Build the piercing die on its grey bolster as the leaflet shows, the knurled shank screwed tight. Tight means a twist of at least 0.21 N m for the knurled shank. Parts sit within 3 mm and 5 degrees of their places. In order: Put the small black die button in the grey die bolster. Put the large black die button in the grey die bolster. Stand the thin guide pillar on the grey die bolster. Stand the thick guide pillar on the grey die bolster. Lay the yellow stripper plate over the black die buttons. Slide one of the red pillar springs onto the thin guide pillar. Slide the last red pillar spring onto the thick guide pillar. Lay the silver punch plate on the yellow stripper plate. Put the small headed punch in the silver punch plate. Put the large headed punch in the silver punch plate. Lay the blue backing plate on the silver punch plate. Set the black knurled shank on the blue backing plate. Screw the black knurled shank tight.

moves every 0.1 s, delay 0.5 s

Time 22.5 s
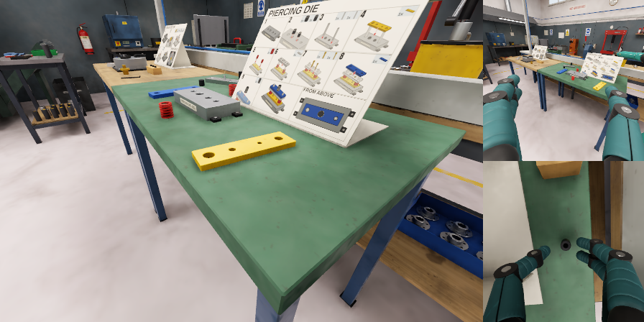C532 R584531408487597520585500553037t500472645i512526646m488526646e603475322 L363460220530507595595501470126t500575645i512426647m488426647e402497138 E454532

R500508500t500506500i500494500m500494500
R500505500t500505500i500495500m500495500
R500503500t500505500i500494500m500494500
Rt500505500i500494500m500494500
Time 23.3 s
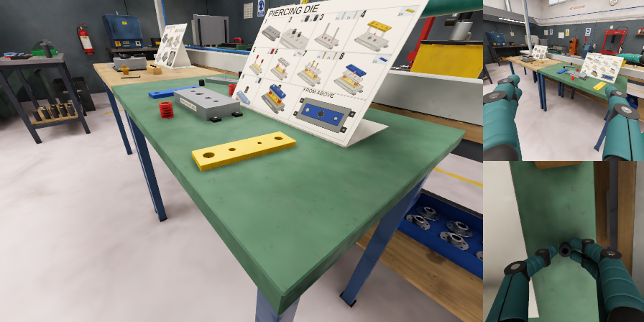C532 R584538409487597520585500553015t500484646i512515647m488516647e602479323 L363460220530507595595501470126t500575645i512426647m488426647e402497138 E454532

R500499500 L495506504498496501500t500488500i500512500m500512500
R500496500t500508497i500495498 L491512508496492501500t500488500i500512500m500512500
R500488501 L485519514492485501500t500490500i500511500m500511500
R500477501 L480526517489479501500t500493500i500511500m500511500
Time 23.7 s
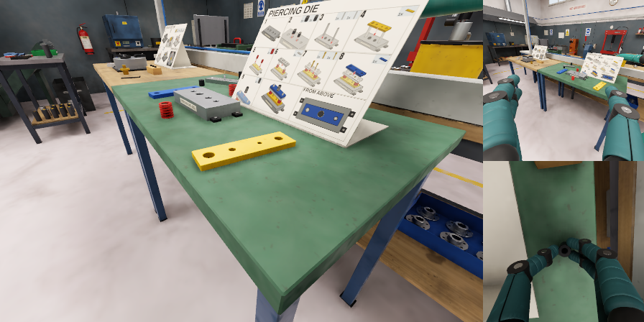C532 R584538409487597520585500553011t500485646i512513647m488514647e602479323 L363460220530507595595501470126t500575645i512426647m488426647e402497138 E454532

R500462501e501483501 L479529518488475501500t500495500i500511500m500511500
R500450500e501478500 L479529517487473500500t500495500i500511500m500511500
R498442500 L480529515487473498500t500494500i500511500m500511500
R495439500 L481530514487473497500t500492500i500511500m500511500
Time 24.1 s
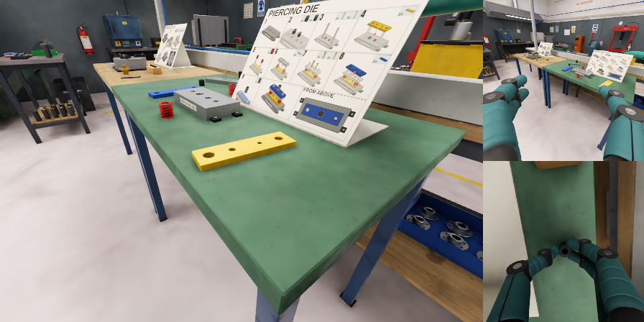C532 R584536409487597520585500553010t500486645i512512646m488514647e602478323 L359465224518513598598501482106t500562646i512439647m488439647e403497135 E454532

R492439500 L483530511487473496500t500491500i500511500m500511500e497463490
R489439500500499500500 L487531506488473495500t500491500i500505500m500505500e495467497
R484441499501497500500 L496526495490475494500t500491500i500504500m500504500e497479499
R479443497502495500500 L505520485491477494500t500491500e500489498
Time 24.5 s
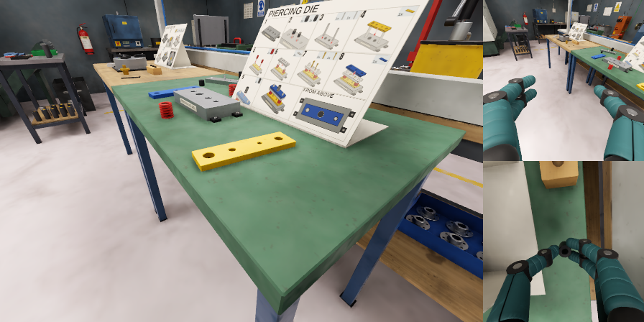C532 R583513409487597521585500552010t500486645i512512646m488514647e602468323 L348479232477534591597500524082t500554646i512455647m488455647e406491127 E454532

R473445496502495501500 L515511476491476493500t500501500
R466447495502494501500 L522503471491473491500t500492499i500509499m500509499
R458454493502494501500t500508497m500491497 L526501469492474490500t500498499i500501499m500501499
R452457491502494502500 L526501470493476491500t500489498i500506499m500506499
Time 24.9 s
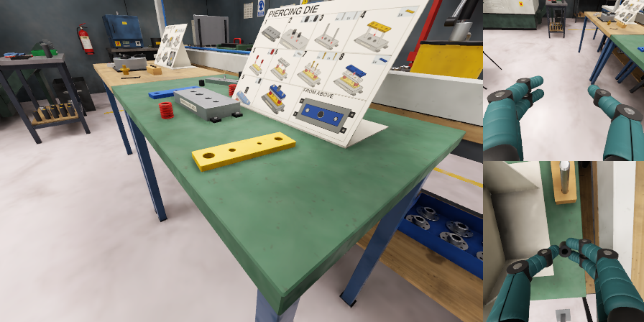C532 R579490408486597521584500554010t500486645i512512646m488514647e597458325 L344491233453549573584500554066t500544646i512462647m488462647e404479125 E454532

R448465489502493502500e478487506 L520506477495481492500t500499500i500496500m500496500
R445472487502493502500e482484504 L513510485497487494500t500501501
R443479485502493502500t500509497e484488503 L507509493498493496500
R441485484502493502500e482494504 Lt500502500
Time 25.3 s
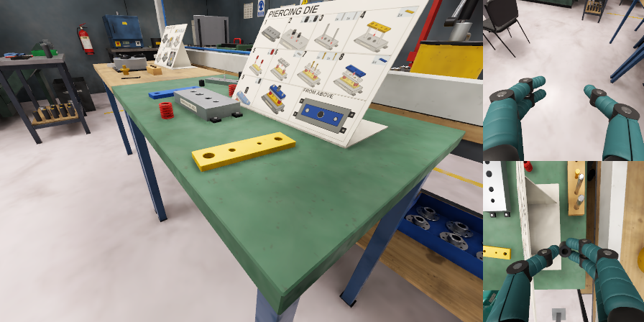C532 R566469405483596522580500560010t500486645i512512646m488514647e587452330 L352494221437563546559500581053t500538645i512467646m488467646e405472123 E454532

R441490483502493503500e482497505
R441495481502492503500e484497504
R442499480502492503500
R442501479502493503500
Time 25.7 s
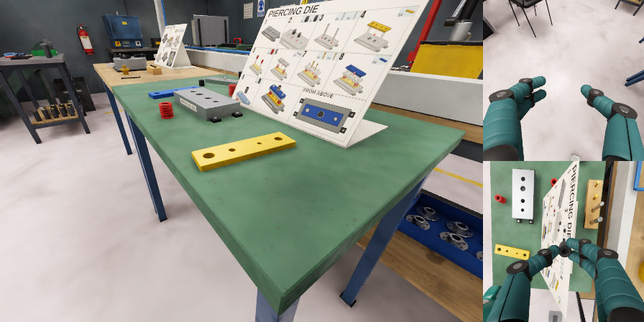C532 R543456400479595523573500568010t500486645i512512646m488514647e578446332 L358498214435570529541500591055t500537646i512464646m488464646e405469124 E454532

R443505477501493503500t500510496i500494498m500490496
R444507476501492503500 L500500500
R445510475502492503500
R445512473502493503500
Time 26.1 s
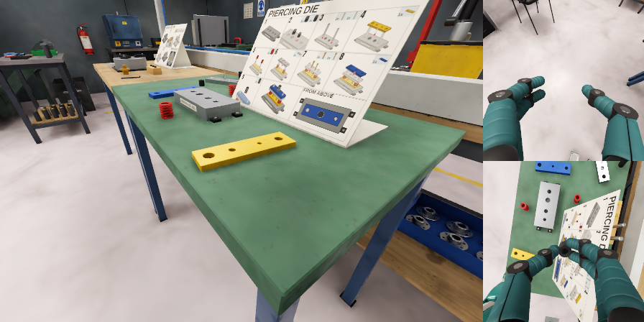C532 R517454393473593524566500575010t500486645i512512646m488514647e571445334 L358498214435571529541500591057t500537645i512464646m488464646e405468124 E454532

R447514472501493503500
R449516470501493503500
R451518468501493503500
R452519466501493503500
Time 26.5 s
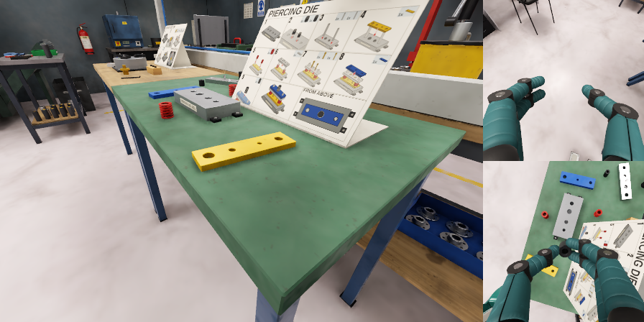C532 R493457383467592523557500582010t500486645i512512646m488514647e561448337 L358498214435571529541500591057t500537645i512464646m488464646e405468124 E454532

R454521464501493503500
R457522463501493503500
R460523460500494503500
R462525457500494503500
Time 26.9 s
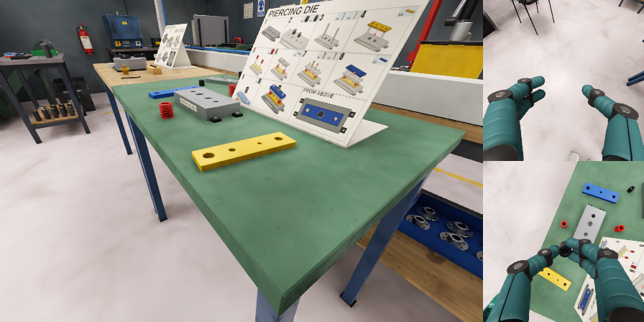C532 R470463371462590521548500588010t500486645i512512646m488514647e550453338 L358498214435571529541500591057t500537645i512464646m488464646e405468124 E454532

R467526455501495503500
R471527453501495502500
R477527451
R482528449
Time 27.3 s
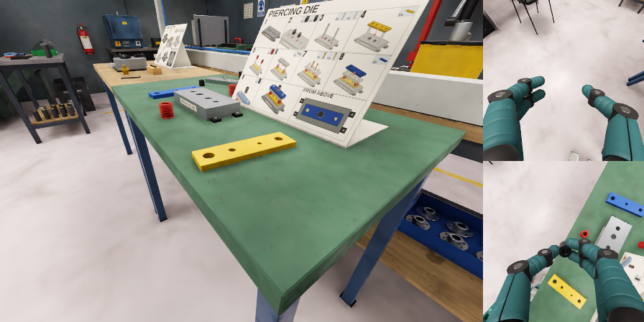C532 R450473355457588519540500592010t500486645i512512646m488514647e540458338 L358498214435571529541500591057t500537645i512464646m488464646e405468124 E454532

R490530446499499501500
R497531447
R504532451
R509531457e492521495
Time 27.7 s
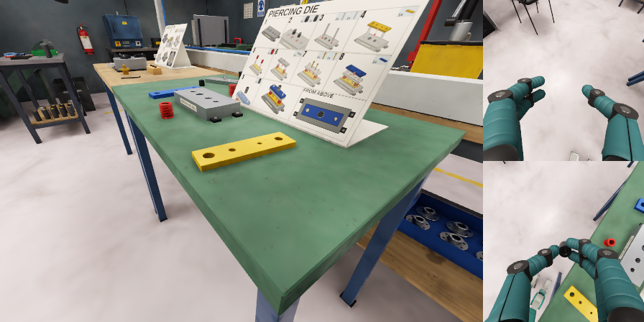C532 R436486332453587517534500594010t500486645i512512646m488514647e531464336 L358498214435571529541500591057t500537645i512464646m488464646e405468124 E454532

R509528471
R506522485
R503512494
hold
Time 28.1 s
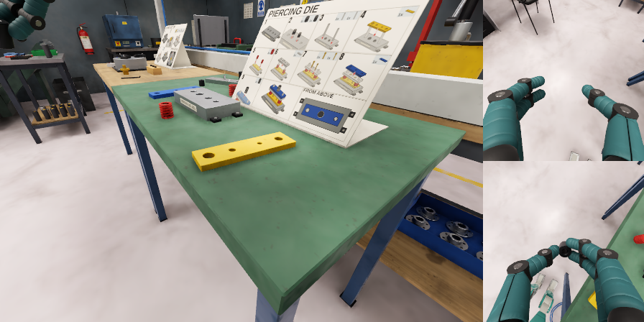C532 R434498313452586517533500594010t500486645i512512646m488514647e525472334 L358498214435571529541500591057t500537645i512464646m488464646e405468124 E454532

R500500500
hold
hold
B500501499
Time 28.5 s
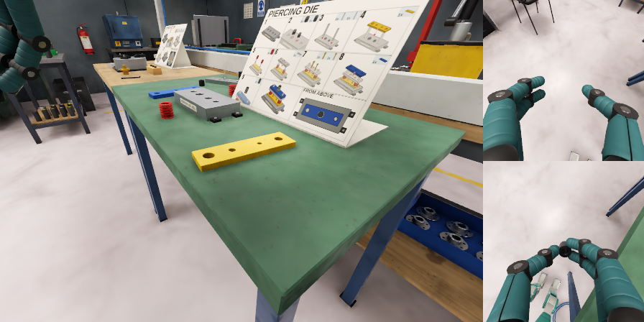C532 R437507305453586517533500594010t500486645i512512646m488514647e524478333 L358498214435571529541500591057t500537645i512464646m488464646e405468124 E454532

B501502498
B502503496
B502504494
B502506493
B503508491
B504509490
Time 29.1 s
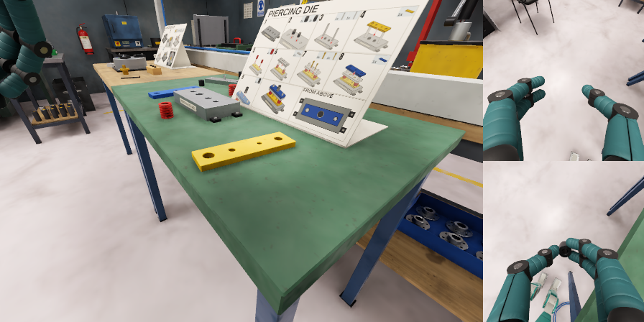C532 R437508305453587516533500594010t500486645i512512646m488514647e524478333 L358498214435571529541500591057t500537645i512464646m488464646e405468124 E454532

Ri500495499m500489496 B505510488
B505511486
B505512484
B506514483
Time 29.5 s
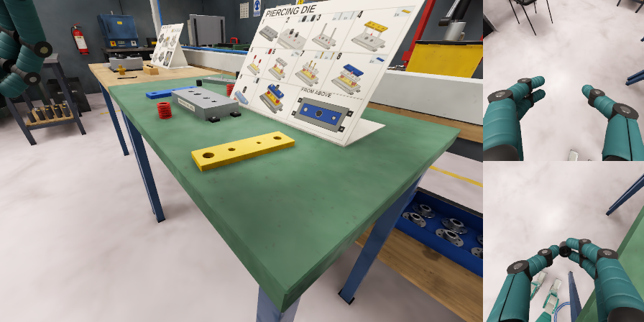C532 R437508305453586516533500594010t500486645i512512646m488514647e524478333 L358498214435571529541500591057t500537645i512464646m488464646e405468124 E454532

B507515482
B508516480
B508518478
Ri500494497m500488495 B509519477
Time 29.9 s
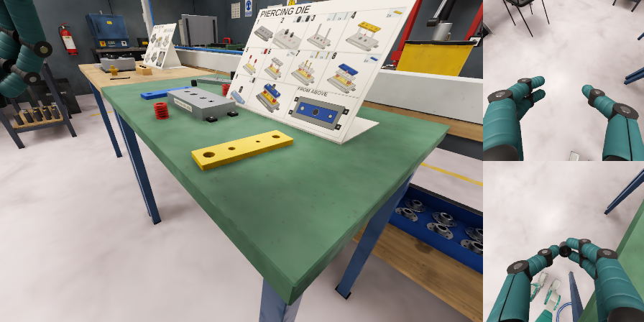C532 R437508305453587516533500594010t500486645i512512647m488514647e525478333 L358498214435571529541500591057t500537645i512464646m488464646e405468124 E454532

B509520475
Rt500511496i500494498 B510521474
B510522472
B511523471
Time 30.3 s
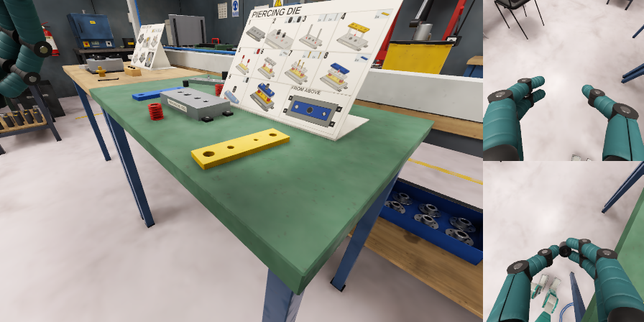C532 R437508305453587516533500594010t500486645i512512647m488514647e525478333 L358498214435571529541500591057t500537645i512464646m488464646e405468123 E454532

B511525470
B512526469
B512526467
B513527465
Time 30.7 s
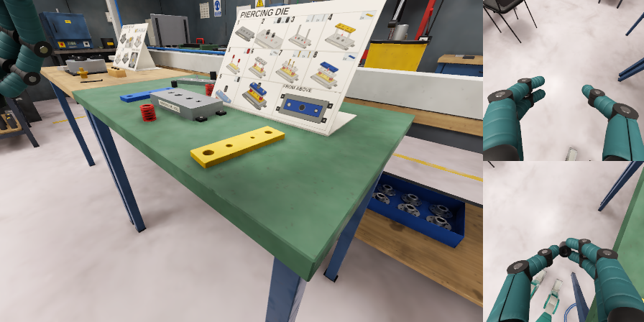C532 R437508305453586516533500594009t500486646i512512647m488514647e525478333 L358498214435571529541500591057t500537645i512464646m488464646e405468124 E454532

B514529464
B514530463
B514531462
B515531462
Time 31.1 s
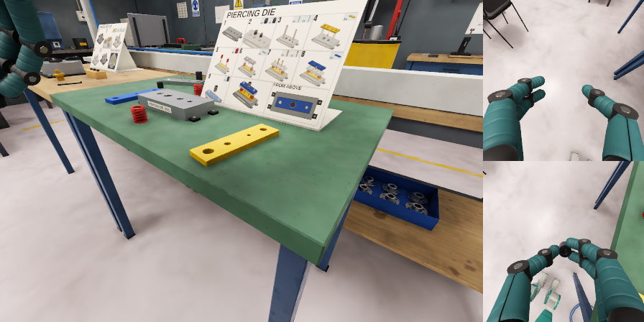C532 R437508305453586516533500594009t500486646i512512647m488514647e525478333 L358498214435571529541500591057t500537645i512464646m488464646e405468124 E454532

B516532460
B516533459
B516534458
B516535457
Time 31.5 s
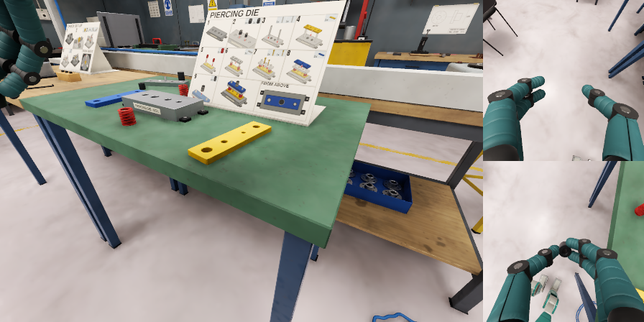C532 R437508305453587516533500594009t500486646i512512647m488514647e525478333 L358498214436571529541500591057t500537645i512464646m488464646e405468124 E454532

B517535456
B517536455
B518537454
B518537454
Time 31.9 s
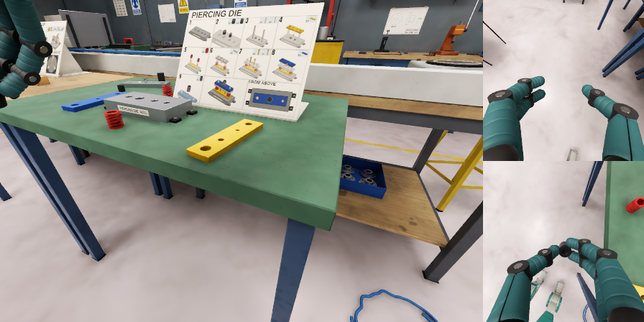C532 R437508305453586516533500594009t500486646i512512647m488514647e525478333 L358498214435571529541501591057t500537645i512464646m488464646e405468124 E454532

B519538453
B519538452
B519539452
B518539451
